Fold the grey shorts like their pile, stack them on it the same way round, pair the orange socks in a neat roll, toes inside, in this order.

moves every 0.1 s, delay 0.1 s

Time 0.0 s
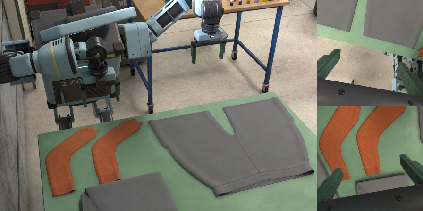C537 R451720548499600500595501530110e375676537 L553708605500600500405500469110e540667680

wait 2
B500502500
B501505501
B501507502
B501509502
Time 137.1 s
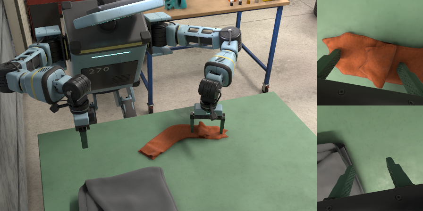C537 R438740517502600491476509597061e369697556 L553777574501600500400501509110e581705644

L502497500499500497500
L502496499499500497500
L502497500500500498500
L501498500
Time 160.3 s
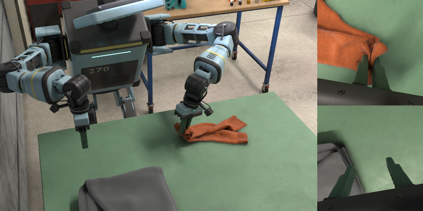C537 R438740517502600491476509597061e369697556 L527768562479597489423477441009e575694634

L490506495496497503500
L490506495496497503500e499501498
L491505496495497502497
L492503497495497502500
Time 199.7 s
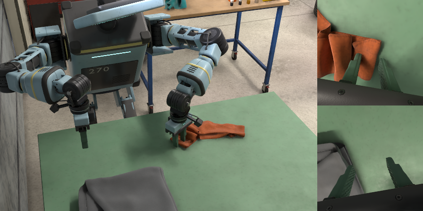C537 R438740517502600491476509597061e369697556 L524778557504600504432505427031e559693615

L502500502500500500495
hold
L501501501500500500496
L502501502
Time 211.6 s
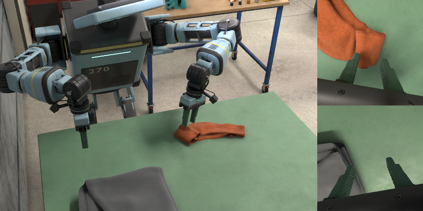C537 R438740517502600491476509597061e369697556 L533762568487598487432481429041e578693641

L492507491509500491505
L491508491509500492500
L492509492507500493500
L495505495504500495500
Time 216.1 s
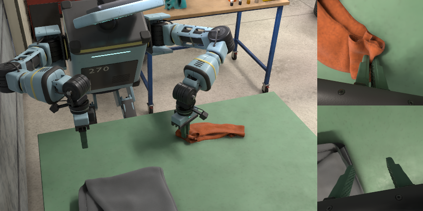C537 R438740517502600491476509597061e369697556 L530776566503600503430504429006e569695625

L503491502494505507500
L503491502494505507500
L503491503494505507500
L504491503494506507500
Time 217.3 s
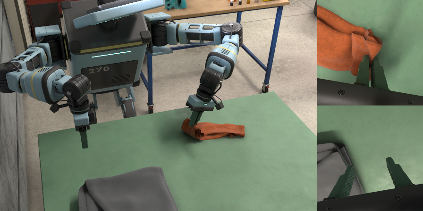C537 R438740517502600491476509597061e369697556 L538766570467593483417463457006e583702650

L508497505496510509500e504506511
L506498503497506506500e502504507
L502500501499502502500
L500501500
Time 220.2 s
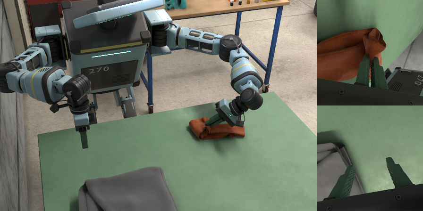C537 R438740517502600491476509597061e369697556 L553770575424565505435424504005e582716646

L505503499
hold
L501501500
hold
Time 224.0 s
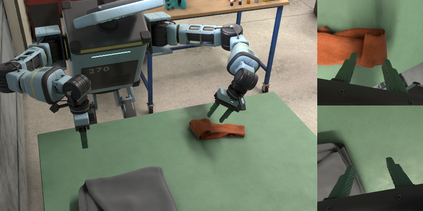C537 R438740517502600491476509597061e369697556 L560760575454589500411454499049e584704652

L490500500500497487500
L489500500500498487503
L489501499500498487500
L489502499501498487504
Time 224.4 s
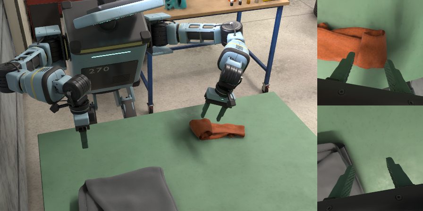C537 R438740517502600491476509597061e369697556 L555760575473596498404473495058e583701651

L489504500501498487500
L488505500501498487503
L488506500501498487500e492489485
L488507500501498487504
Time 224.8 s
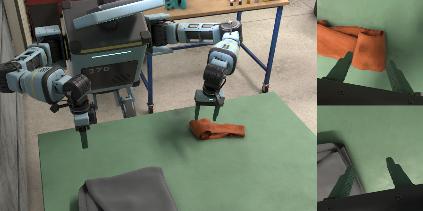C537 R438740517502600491476509597061e369697556 L550761574492600499401492492065e581698647

L488508500501499487500
L488508499501499487500
L492505499501499492500
hold
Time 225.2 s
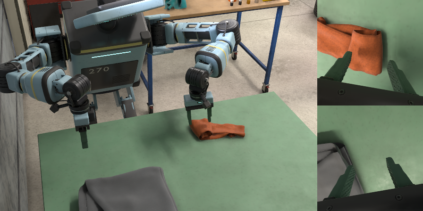C537 R438740517502600491476509597061e369697556 L545765574512599501401512490069e577694638

hold
hold
L500504500
L500507500
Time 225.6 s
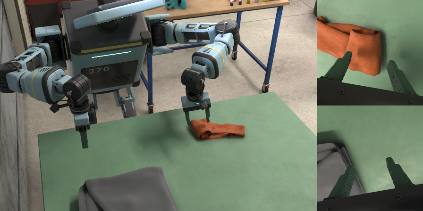C537 R438740517502600491476509597061e369697556 L544765574514599501402515490069e576693637

L500510500500500501500
L500511500
L501512500
L500512500
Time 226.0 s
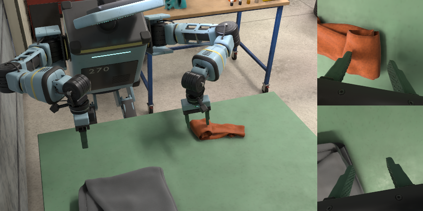C537 R438740517502600491476509597061e369697556 L544769574513599502401514490069e577696637

L500512500500500501500
L500511500
L500509500
L500507500e499501498
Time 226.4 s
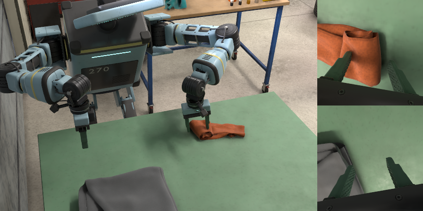C537 R438740517502600491476509597061e369697556 L544774574513599502401513490069e577698636

L500505500e500499500
Le500500500
L500501500500500501500
hold
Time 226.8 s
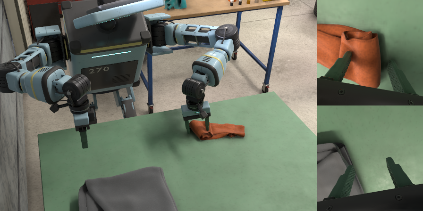C537 R438740517502600491476509597061e369697556 L544776574513599501401513490069e577698636

hold
hold
hold
L501501500500500501494
L502502500500500502500
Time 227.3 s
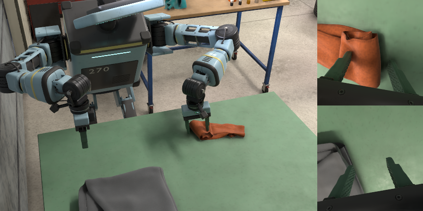C537 R438740517502600491476509597061e369697556 L544776574512599502401512490069e577698636

L503502500500500502493
L503502500
L503502500500500500493
L504502501
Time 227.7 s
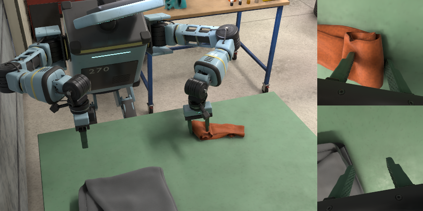C537 R438740517502600491476509597061e369697556 L545776574511599501401511490053e577699637

L504502501500500499493
L505501501500500498500
L504501501500500497493
L505502500500500497500
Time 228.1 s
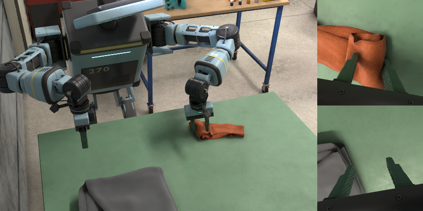C537 R438740517502600491476509597061e369697556 L547776575513599501401513489039e578699637

L504502500501500496493
L504501501501500495500
L504501500500500495493
L504501500500500495500
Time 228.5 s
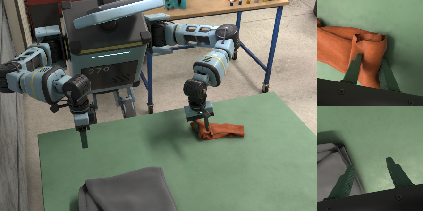C537 R438740517502600491476509597061e369697556 L549776575519598502402520489027e577698636

L504501501501500495493
L503501501501500496500
L503502500500500498493
L503502500
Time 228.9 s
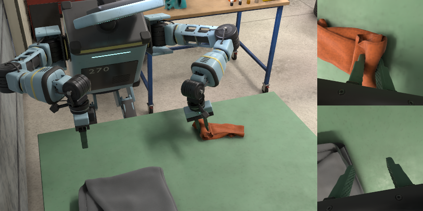C537 R438740517502600491476509597061e369697556 L550776575525597503404526490017e576698635

L502502501500500500493
hold
L501502500
hold
L501502500501500500494
hold
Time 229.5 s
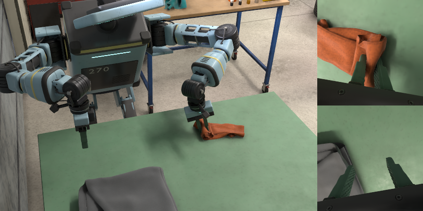C537 R438740517502600491476509597061e369697556 L551776575525597502404525490016e576698635

hold
hold
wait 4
L502498500500501501500e501496503
L503494500500501502500
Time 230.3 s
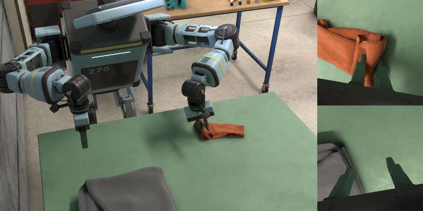C537 R438740517502600491476509597061e369697556 L551776575525597503404525490016e576698635

L503491500499501503500
L503490500499501504500
L504488500500501504500
L506486500500501503500
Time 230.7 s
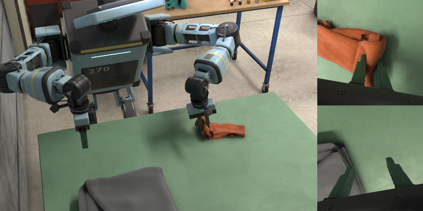C537 R438740517502600491476509597061e369697556 L552773575521598502403521491015e578696638

L507484500500501503500
L508483500500501504500
L510482501500500504500
L511480501500500504500
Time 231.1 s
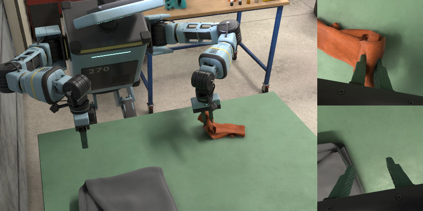C537 R438740517502600491476509597061e369697556 L555766575515599501401515493015e579695642

L512479501500501504500e503494511
L512480501500501504500e502493510
L508487500
L503496500
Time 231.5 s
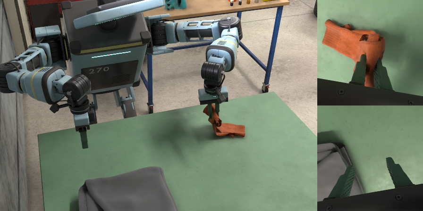C537 R438740517502600491476509597061e369697556 L560757575509600501401509493015e581693647

hold
hold
L501498500
L505487501500500501500
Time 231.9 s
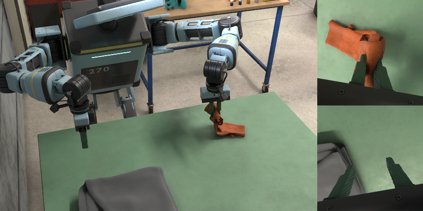C537 R438740517502600491476509597061e369697556 L561756575509600501401509493015e581693648

L508476501499500503500
L510472501499500503500
L510473501500500502500
L509475501501500502500
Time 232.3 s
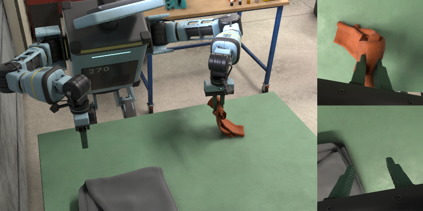C537 R438740517502600491476509597061e369697556 L564748575506600500400506493015e581691650

L508476500500500502500
L507479500500500502500e498491502
L507481501500500502500
L506483501
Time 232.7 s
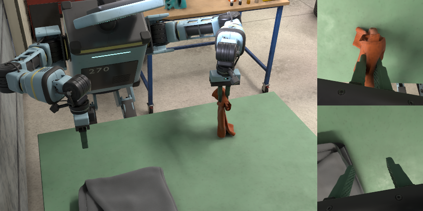C537 R438740517502600491476509597061e369697556 L568737576503600500400503493015e581688651

L505486500500500501500
L504488500500500501500
L503491500500500501500
L502494500
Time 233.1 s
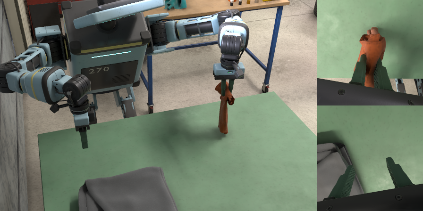C537 R438740517502600491476509597061e369697556 L570731576501600500400501493015e580687652

L501496500
L501498500
hold
hold
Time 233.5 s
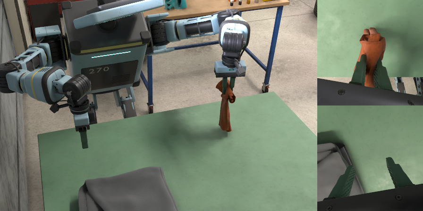C537 R438740517502600491476509597061e369697556 L571729576500600500400500493015e580686651

hold
hold
hold
hold
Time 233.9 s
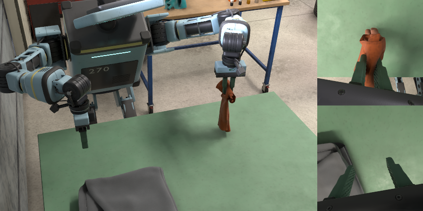C537 R438740517502600491476509597061e369697556 L571729576500600500400500493015e580686651

hold
hold
L499500500
L497502500
L494505500500500499500
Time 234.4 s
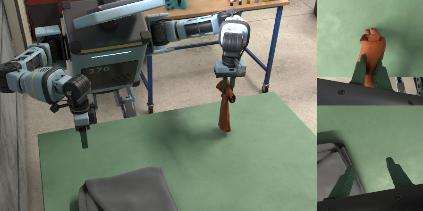C537 R438740517502600491476509597061e369697556 L571729576500600500400500493015e580686651

L492506500500500498500
L490507499500500497500
L488507499500500497500
L487508499500500498500
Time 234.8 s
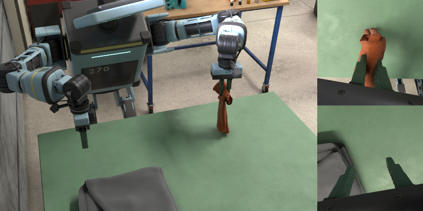C537 R438740517502600491476509597061e369697556 L567731576503600500400503493015e580686651

L486508499500500498500
L484509499500500497500e497497494
L483509499e497497494
L483509499500500499500e497498493
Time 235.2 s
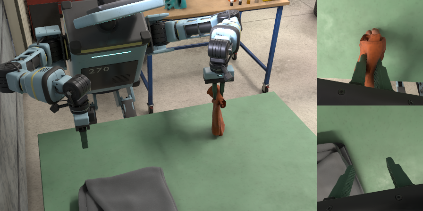C537 R438740517502600491476509597061e369697556 L561735575507600500401507493015e579686649

L483511499e497499493
L483512498
L483512499
L483512499500500501500
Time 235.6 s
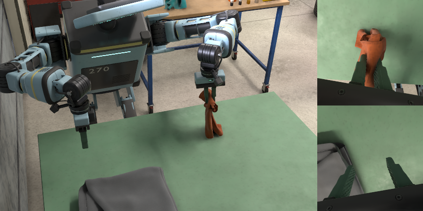C537 R438740517502600491476509597061e369697556 L554740575508600500401508493015e578686646

L484513499
L484514499500500502500
L483514498500500503500
L483514498500500504500
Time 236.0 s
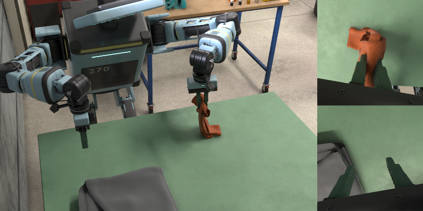C537 R438740517502600491476509597061e369697556 L545746574506600501400506493015e577688642

L482514499499501506500
L482515499499500507500
L484514499500500508500
L485514499500500509500e501505499
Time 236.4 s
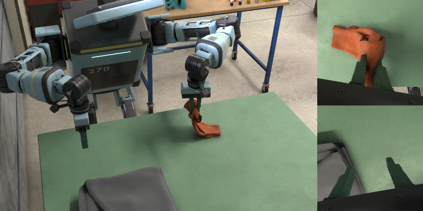C537 R438740517502600491476509597061e369697556 L538752574499600500400499493015e577690641

L488513499499500509500e502506501
L489511499499500508500
L490511500499500508500
L490511499499500509504
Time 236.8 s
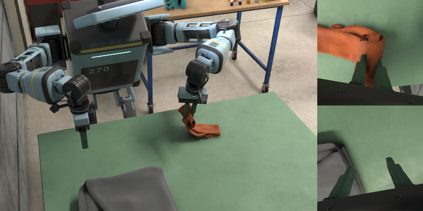C537 R438740517502600491476509597061e369697556 L533757573486599499401486493015e578693640

L492510499500500509500
L494508500500500508500
L496505500499500505500
hold
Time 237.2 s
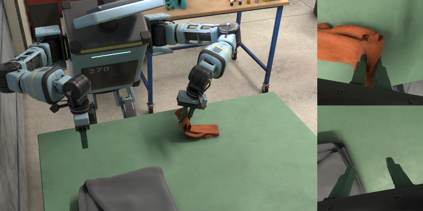C537 R438740517502600491476509597061e369697556 L529762573474597499404474493015e579698641

hold
hold
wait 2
L507493501501500497500
L513485501501500494500
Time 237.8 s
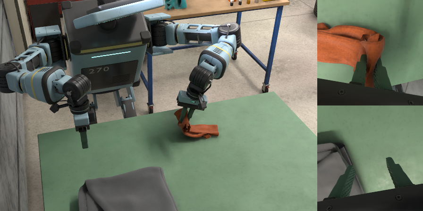C537 R438740517502600491476509597061e369697556 L529762573473596498404473493015e580698642

L516482501500500493500
L516483501500500493500
L517483501501500493500
L518483501501500493500
